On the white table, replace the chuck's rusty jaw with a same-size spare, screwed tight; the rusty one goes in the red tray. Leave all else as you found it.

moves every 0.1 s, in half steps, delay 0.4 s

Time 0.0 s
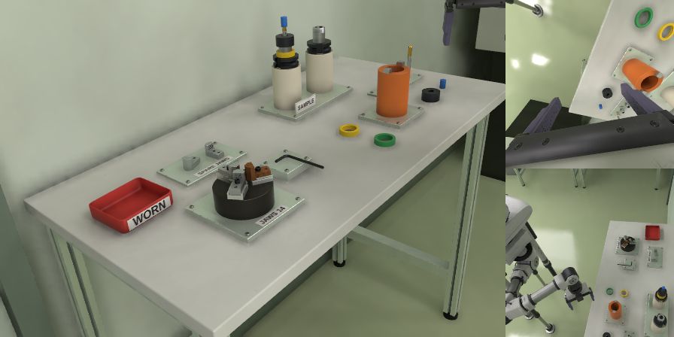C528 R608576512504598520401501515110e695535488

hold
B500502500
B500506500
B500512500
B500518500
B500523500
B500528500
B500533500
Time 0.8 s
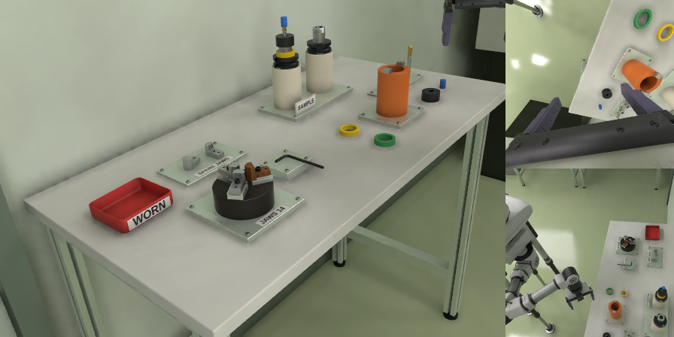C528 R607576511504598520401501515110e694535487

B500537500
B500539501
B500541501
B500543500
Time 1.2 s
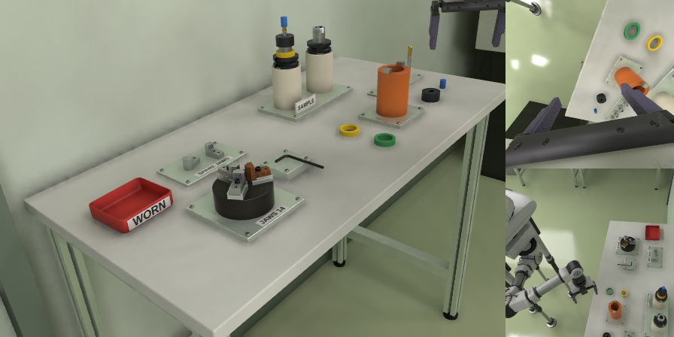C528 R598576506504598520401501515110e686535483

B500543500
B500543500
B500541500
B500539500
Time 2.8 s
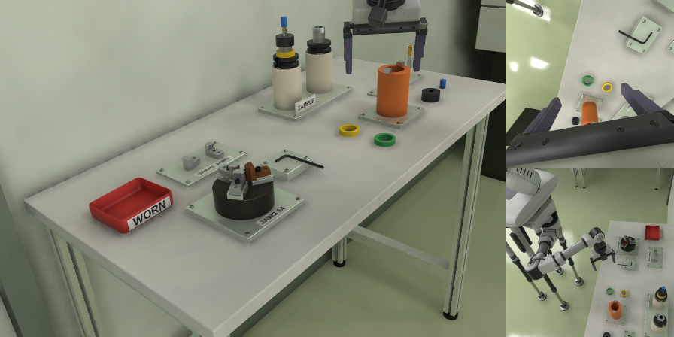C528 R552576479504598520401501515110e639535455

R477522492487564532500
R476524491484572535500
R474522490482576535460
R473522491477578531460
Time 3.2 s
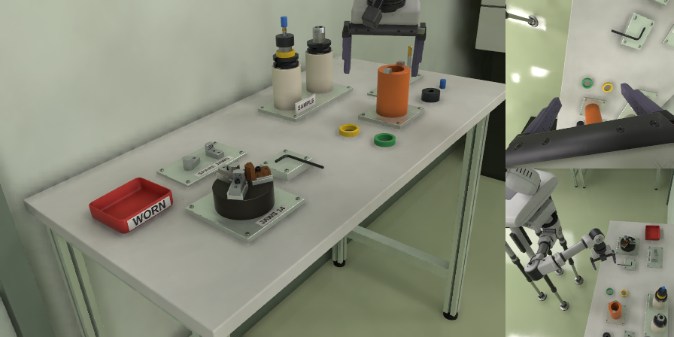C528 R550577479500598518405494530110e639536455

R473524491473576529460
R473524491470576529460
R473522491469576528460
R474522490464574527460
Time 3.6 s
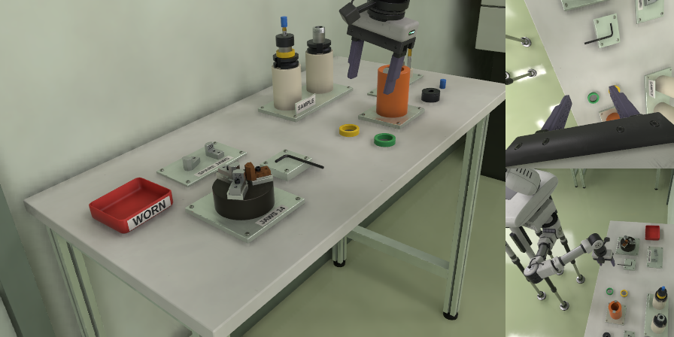C528 R545582477483598510437482575070e642542455

R473522488461572524471
R471522490457572523500
R471524490454570520500
R468534490451568520500
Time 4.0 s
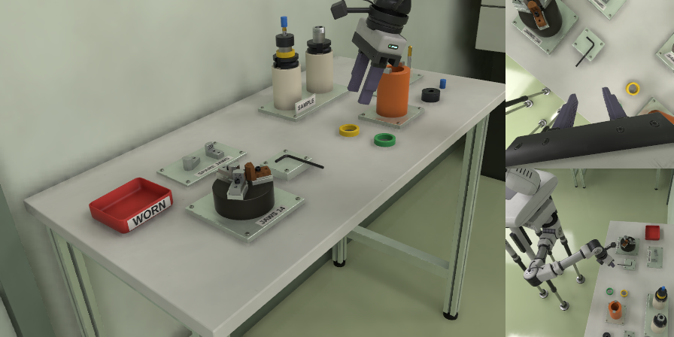C528 R539587475467595502489495599039e645548454

R461544489451564518500
R456560489462546511500
R456570489478526507500
R464564492492512503500
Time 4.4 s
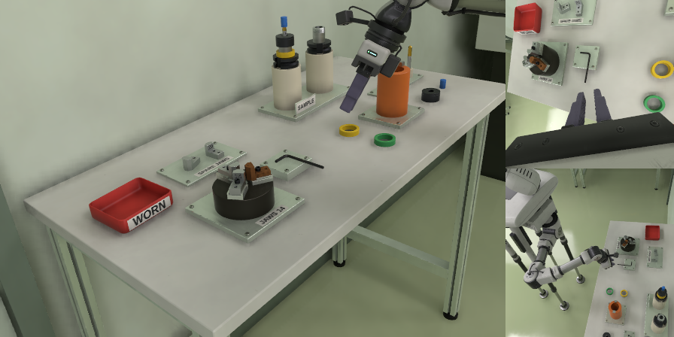C528 R533592473452587493538528588017e648555452

R476548494
R487524496
R494508500
hold
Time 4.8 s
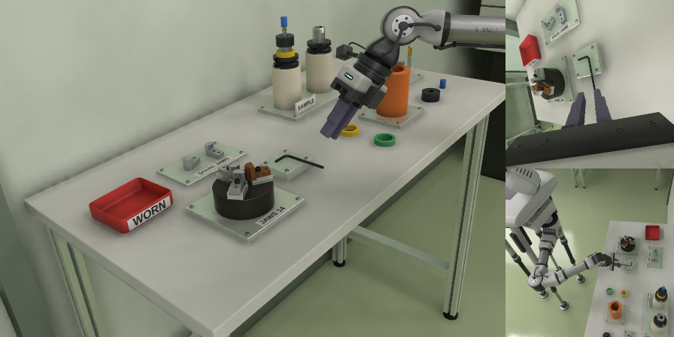C528 R525605470443582488558550564017e646564454

hold
hold
hold
hold
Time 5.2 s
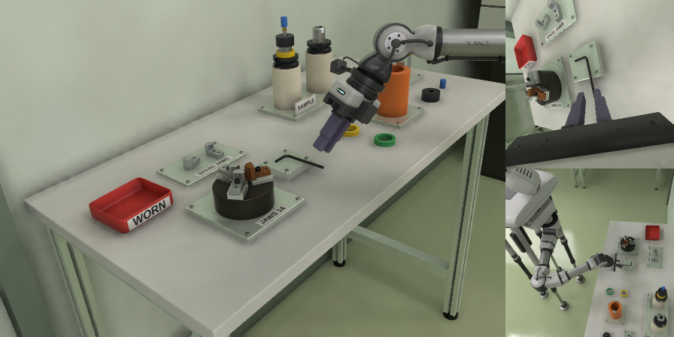C528 R522610470443581489559550564017e644566455

R494516500
R486530501
R483536501
R484530499
R486524498
R486520498
R491512498
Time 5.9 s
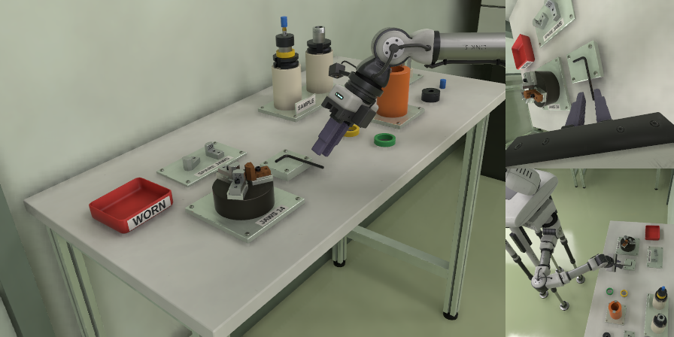C528 R521613470443582489559550564017e643568456

hold
R500500500
R500500500500500500483
hold
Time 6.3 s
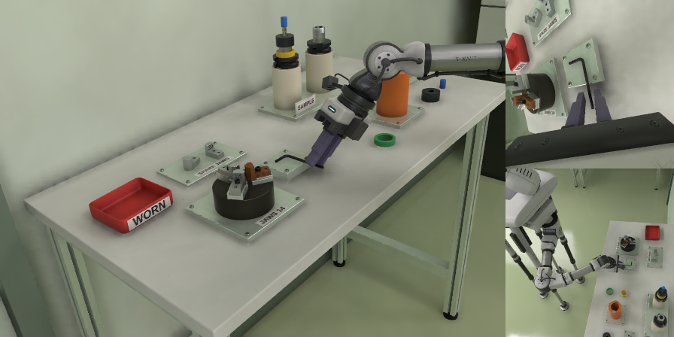C528 R518618470443582489559550564017e640570458

R500500500
hold
hold
hold
hold
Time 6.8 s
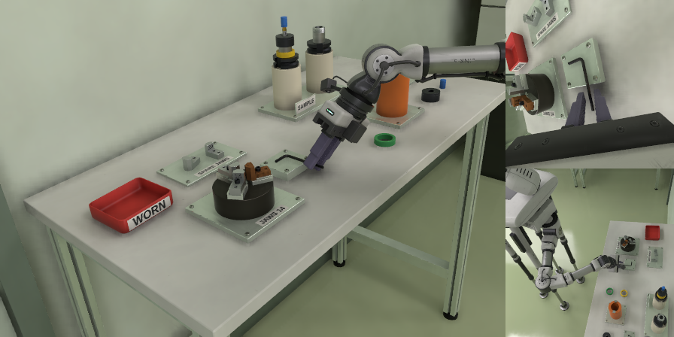C528 R517619470443582489559550564017e640570458

hold
R500474497504502496500
R497450492511502491500
R492444479525500482500
R487452469536500470500
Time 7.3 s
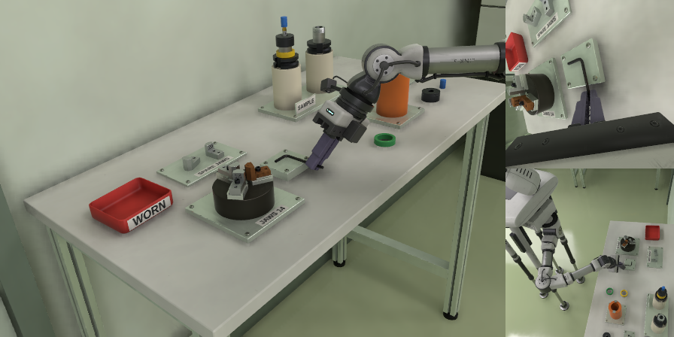C528 R517619470443582489559550564004e640570458

R484454464544500464500
R484454464545500463500
R484454464544500461500
R484458461542500460500e369424521
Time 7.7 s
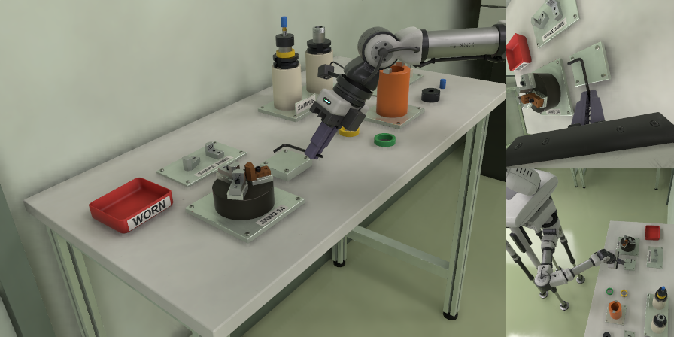C528 R517611468449586497562540567004e637560460

R481464458542500460500e355472524
R480470454542502460500e340468511
R480476451541502459500
R478478447541502459500
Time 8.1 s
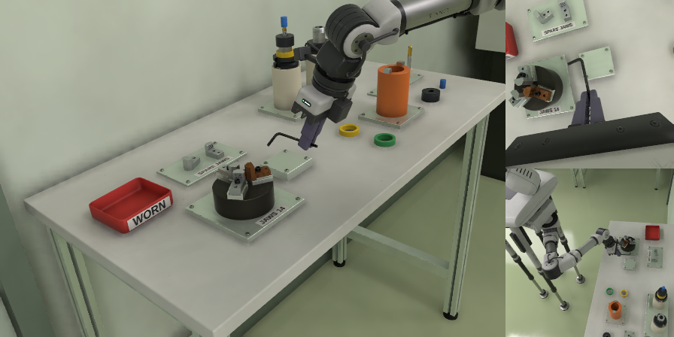C528 R513600459476592530567494574004e610531467

R478480444541502459500
R478480447541502459500
R478480447538502459500e351484428
R478484450534502463500e372472412
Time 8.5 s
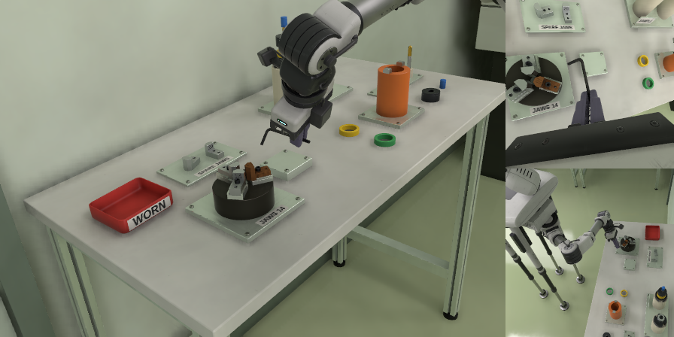C528 R510595450499584554562458567004e585525467

R483496462524502474500e406472419
R491510478515502484500e440486444
R498512490507502493500e471498473
R500508497
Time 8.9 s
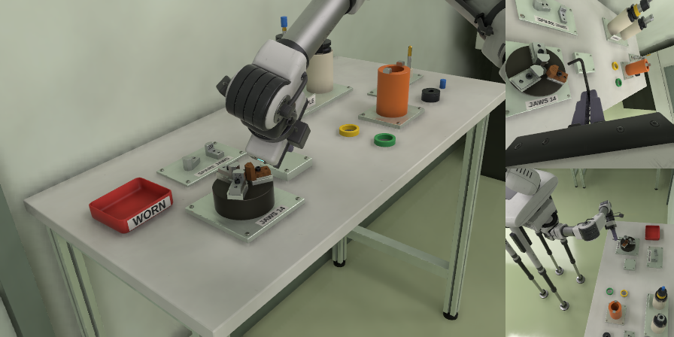C528 R505590439521561576545425548004e551518454

hold
hold
hold
hold
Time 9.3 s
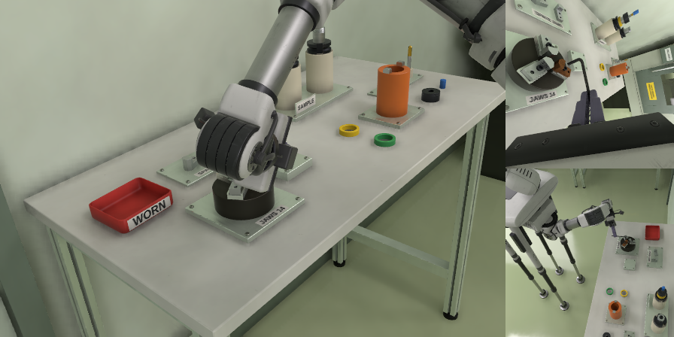C528 R503591433530547583534413536004e536515441

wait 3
R503508500500502500500
R506516500501504499500
R506520500501506499500
R504518501500506500500
R503512503
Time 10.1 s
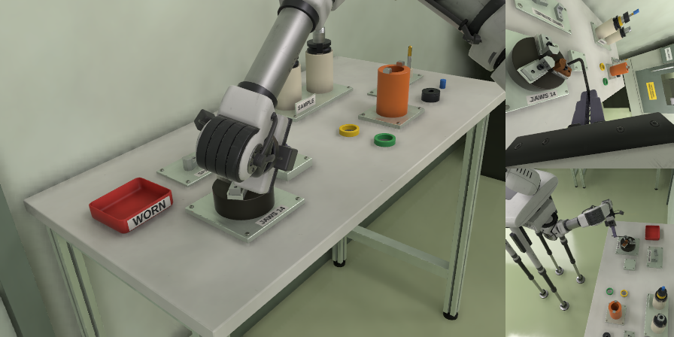C528 R503591433530547583534413536004e536515441

hold
R501502501
R501502501
R502504504
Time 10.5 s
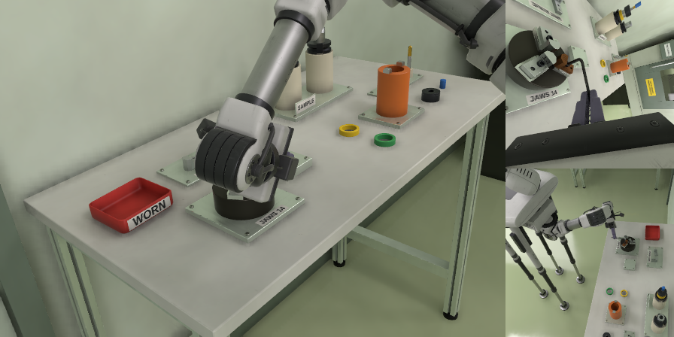C528 R504595433534547582535413535004e535518442

hold
R500504503
R501504501
R500504500
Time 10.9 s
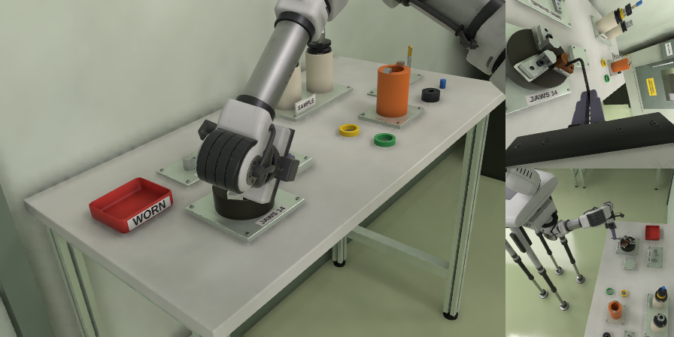C528 R505596434534547582535413535004e535518442

R501504499
R503504500500494500500
R504502504499486499500
R507500510499476499500
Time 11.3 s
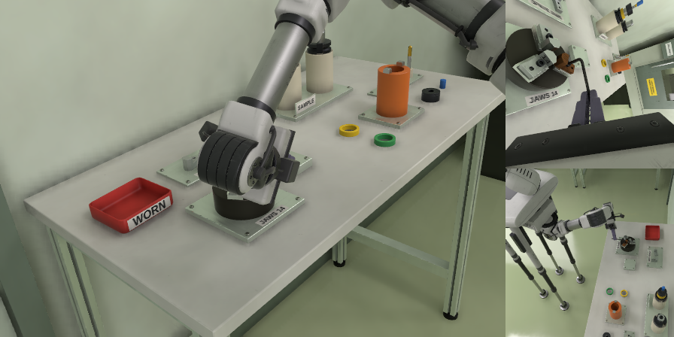C528 R505597434533547582536413535004e535518443

R510500512499468499500
R512500517499464499500
R511500518499464499500e537480515
R509500517499464499500e542490525
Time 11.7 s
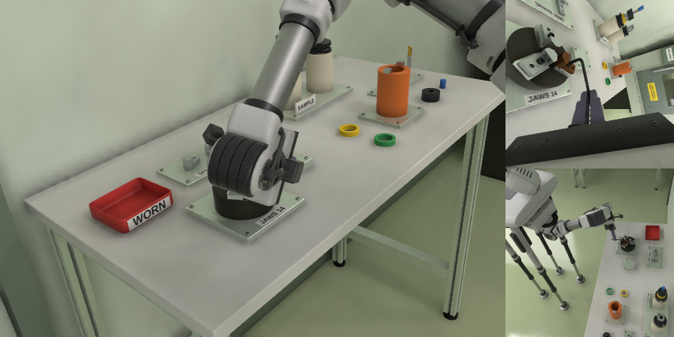C528 R505597435528546584533413537004e535518443

R508500515499466499500e544496527
R505500510499478499500e530502517
hold
hold
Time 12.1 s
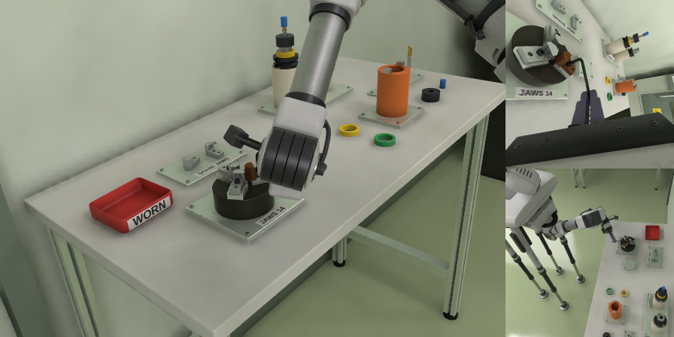C528 R507597439505546588522413544004e542513445

hold
R501502499500500500528
hold
hold
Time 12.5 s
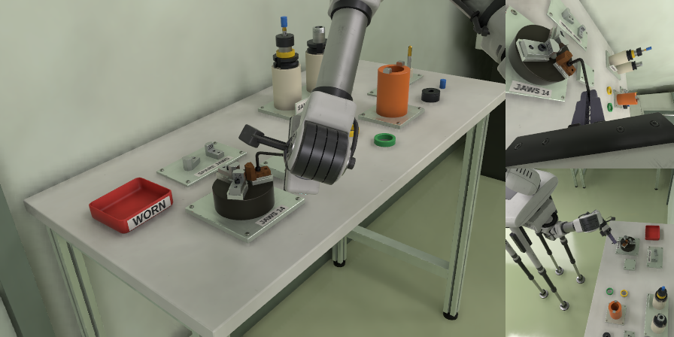C528 R508597441493546588516413547004e549513449

R501500499
hold
hold
hold
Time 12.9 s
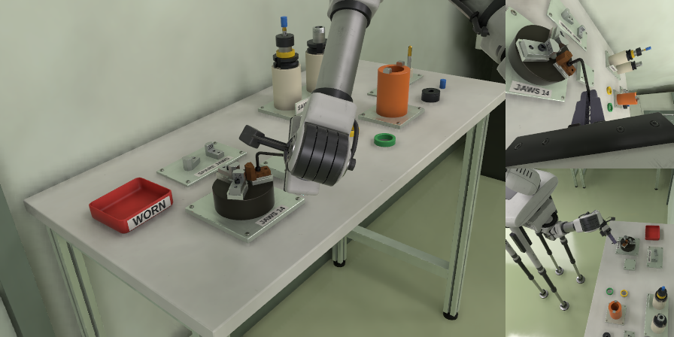C528 R508597441493546589517413546004e548513449

hold
hold
hold
R501484482
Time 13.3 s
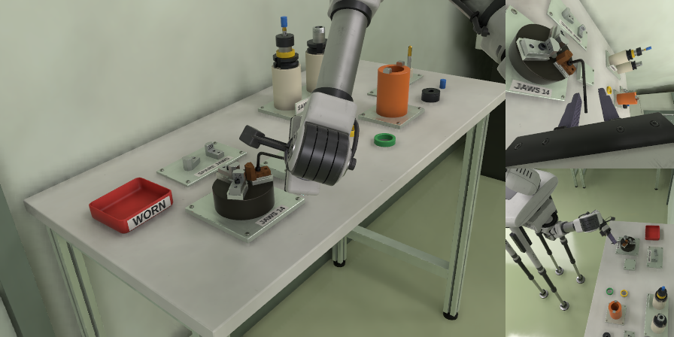C528 R508597441493546588516413547032e548513449

R500470465496502502468e498496496
R495470470481510512500e532516530
R490484491463520526500e569536558
R486496503452528534500e585538562
R483502504449532535500e580538552
R482506499449536532500
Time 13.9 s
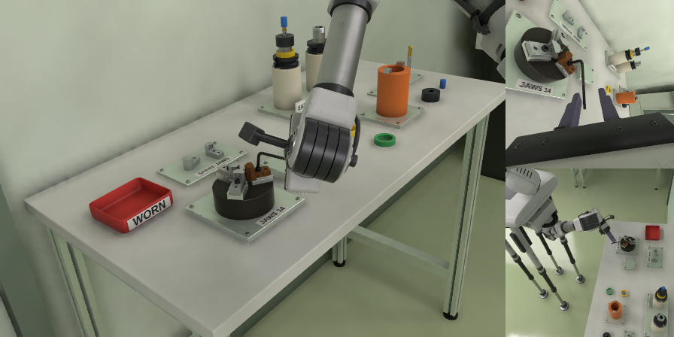C528 R508594437494547588517414548032e548512448

R483508498447538528500
R483506498449542523500
R484504496448544520500
R484504496450546516500
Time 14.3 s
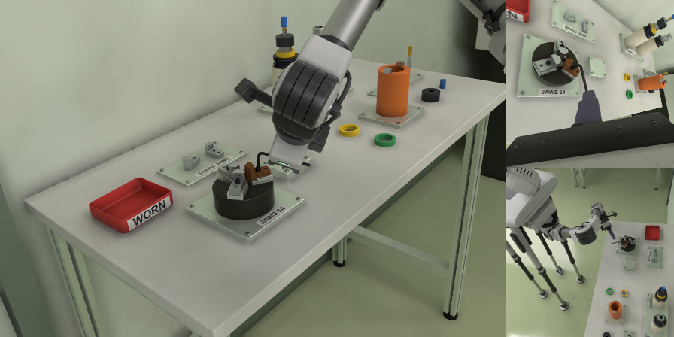C528 R506592436496572570543438566000e563519460

R484504496449546511500e536536517
R484504496452544508500
R486508495458540505500
R491524495472526501500
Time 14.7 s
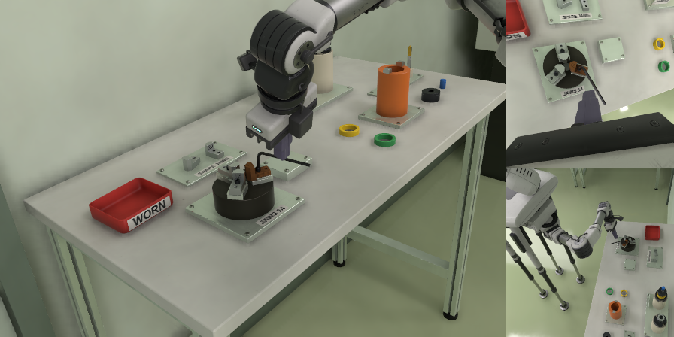C528 R502593435498592539571474565000e575530468

R496534499
R500526500497502500500
R500510500
hold
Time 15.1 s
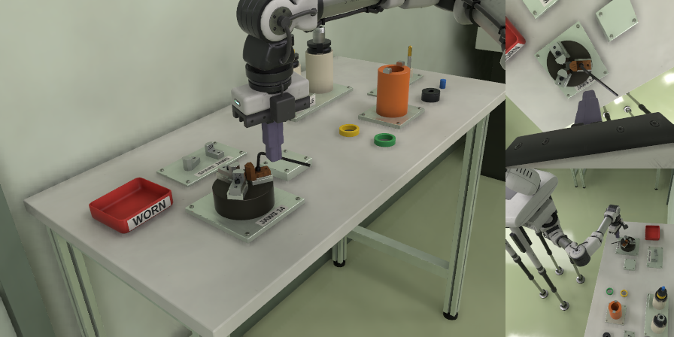C528 R499594434500600505590498543000e581538471

hold
hold
hold
hold
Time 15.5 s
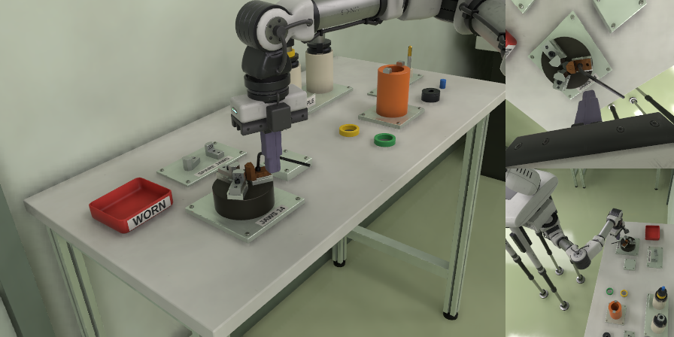C528 R498599434500600500592500539000e581542472

R521506522500504500500
R537512545500510500500
R531510572500512500500
R508504589500512500500
R471500587501512499500
R439500569501510499500
